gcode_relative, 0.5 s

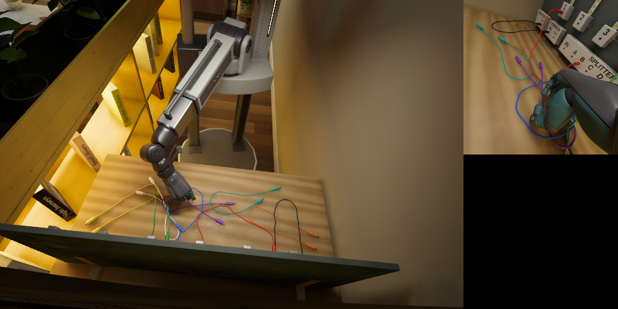R 585 -201 40, -12 21 -97, 86 51 0, 8, tips 18 29 104, 18 67 105, 6 36 87, -8 32 78, -18 32 70. Base. Camera 1011 -161 899, -57 15 -81, 12 99 9

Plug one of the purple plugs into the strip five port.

G91 G1 X-1.5 Y0.9 Z-9.0 A0.0 B0.0 C0.0 S2.9
M100 (thumb) 0.0 4.1 0.0
M100 (index) 0.8 -4.5 -0.2
